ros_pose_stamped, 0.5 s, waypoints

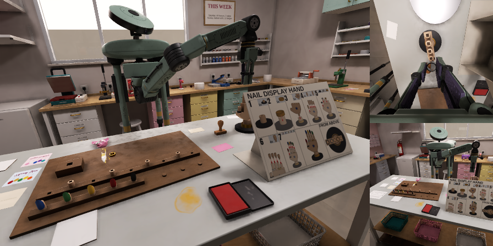R 558 456 271, 0 0 -100, 100 -1 0, 21. Base. Camera 1282 -126 378, -89 31 -34, 34 94 -6
pose: {position: {x: 0.5578, y: 0.4557, z: 0.2705}, orientation: {x: 0.710, y: 0.704, z: -0.002, w: 0.001}}
gripper: {position: 0.0211}
base: {forward: 0.0000, left: 0.0000, turn_left: 0.000}

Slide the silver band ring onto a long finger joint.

pose: {position: {x: 0.5567, y: 0.4556, z: 0.2289}, orientation: {x: 0.710, y: 0.704, z: -0.002, w: 0.001}}
gripper: {position: 0.0000}
